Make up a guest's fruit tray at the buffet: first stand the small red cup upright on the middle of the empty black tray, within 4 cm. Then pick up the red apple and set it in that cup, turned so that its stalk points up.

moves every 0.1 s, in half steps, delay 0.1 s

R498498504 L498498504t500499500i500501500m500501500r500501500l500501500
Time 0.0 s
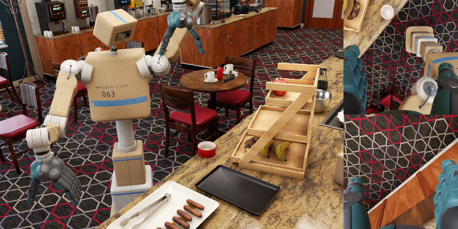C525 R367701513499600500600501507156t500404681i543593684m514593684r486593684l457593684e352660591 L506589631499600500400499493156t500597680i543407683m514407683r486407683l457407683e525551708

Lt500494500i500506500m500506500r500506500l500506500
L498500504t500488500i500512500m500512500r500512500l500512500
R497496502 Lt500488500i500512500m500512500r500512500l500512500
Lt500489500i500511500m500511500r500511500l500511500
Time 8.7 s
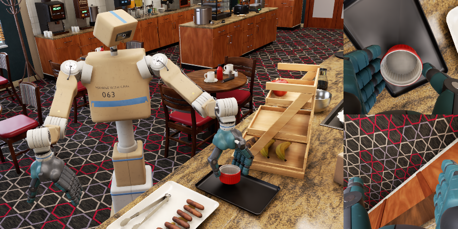C525 R367701512499600500600501507156t500404681i543593684m514593684r486593684l457593684e352661591 L550695530503599489407499463080t500556680i543450684m514450684r486450684l457450684e530655617

L523492471498488497500
L514492485498492497500
hold
hold
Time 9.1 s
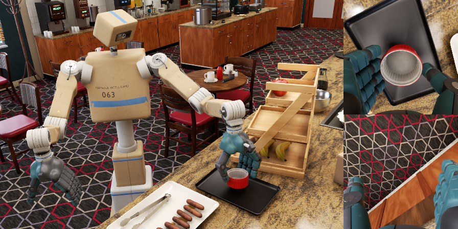C525 R367701512499600500600501507156t500404681i543593684m514593684r486593684l457593684e351661591 L555695523506599489411500455080t500556680i543450684m514450684r486450684l457450684e526645609

L499496506496500498500
hold
hold
L495498504
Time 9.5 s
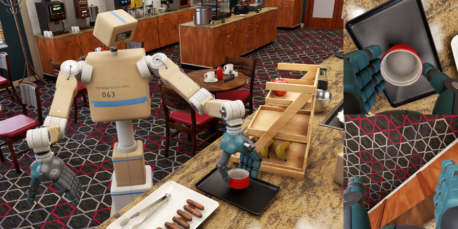C525 R367701513499600500600501507156t500404681i543593684m514593684r486593684l457593684e352661591 L555695523506599487411500455080t500556680i543450684m514450684r486450684l457450684e526647610

L495504504
L494512505500498500500
L494518505
L495518506
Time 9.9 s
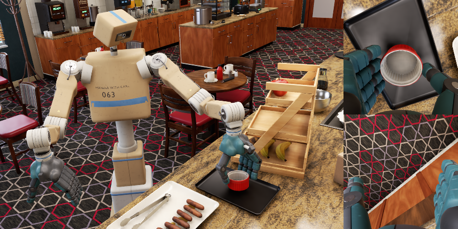C525 R367701512499600500600501507156t500404681i543593684m514593684r486593684l457593684e352661591 L555698523506599488411500455080t500556680i543450684m514450684r486450684l457450684e526647610

L496514505
L496506505
L496500505500500500500t500490500i500505500m500505500r500505500l500505500
L496498505t500497500i500502500m500502500r500502500l500502500
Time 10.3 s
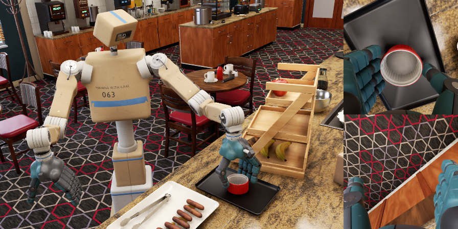C525 R367701512499600500600501507156t500404681i543593684m514593684r486593684l457593684e352661591 L555702523506599488411500455080t500556680i543450684m514450684r486450684l457450684e525649610

L496498505t500501500i500499500m500499500r500499500l500499500
Lt500501500i500499500m500499500r500499500l500499500
Lt500501500i500498500m500498500r500498500l500498500
Lt500502500i500497500m500497500r500497500l500497500
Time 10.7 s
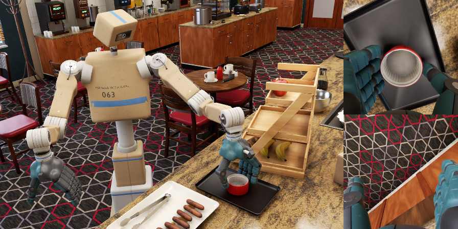C525 R367701512499600500600501507156t500404681i543593684m514593684r486593684l457593684e352661591 L555703523506599488411500455084t500558680i543449684m514449684r486449684l457449684e525649610

Lt500505500i500493500m500493500r500493500l500493500
Lt500510500i500490500m500487500r500490500l500490500
Lt500505500i500495500m500494500r500495500l500495500
Lt500505500i500495500m500495500r500495500l500495500
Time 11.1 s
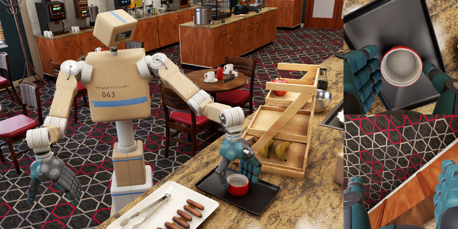C525 R367701513499600500600501507156t500404681i543593684m514593684r486593684l457593684e352661591 L555702523506599488411500455098t500564680i543440684m514440684r486440684l457440684e525649610

Lt500501500
hold
L496492505t500501500
L495486506
L495474506
L495456506494498499500
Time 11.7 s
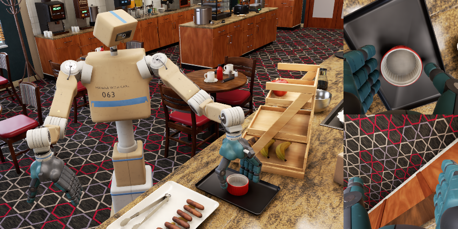C525 R367701512499600500600501507156t500404681i543593684m514593684r486593684l457593684e352661591 L555701523506599488411500455100t500565680i543439684m514439684r486439684l457439684e525648610

L490436507490498500500
L487422512486496501500
L483408517481494501500
L482402526480494502500
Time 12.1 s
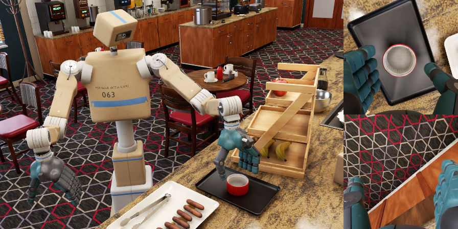C525 R367701512499600500600501507156t500404681i543593684m514593684r486593684l457593684e352661591 L553689523507598481412497453101t500565680i543439684m514439684r486439684l457439684e529649613

L485398533481494504500t500499500
L488398541484494505500t500496500i500501500m500501500r500501500l500501500
L491400546485494503500t500499500i500500499m500500499r500500499l500500499
L495402548485494503500t500498500
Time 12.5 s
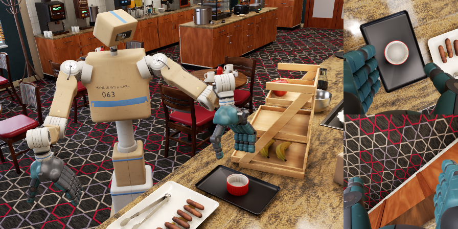C525 R367701513499600500600501507156t500404681i543593684m514593684r486593684l457593684e352661591 L550665531507594466414488450099t500564680i543439684m514439684r486439684l457439684e542646624

L500404552488496504500t500493500i500503500m500503500r500503500l500503500
L505402555490496503500t500498500i500501500m500501500r500501500l500501500
L509404557491496501500t500499500i500502500m500502500r500502500l500502500
L513406559491498501500t500502500
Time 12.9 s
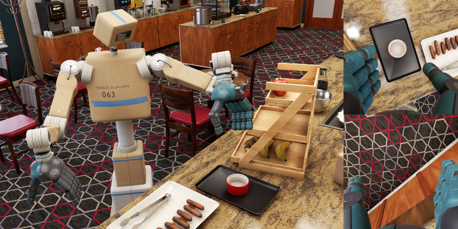C525 R367701513499600500600501507156t500404681i543593684m514593684r486593684l457593684e352661591 L550647539508591458416483448095t500561680i543440683m514440683r486440683l457440683e550638632

L517408562493498500500
L523410562494498499500
L530414562496500498500t500501500
L539418563498500497500
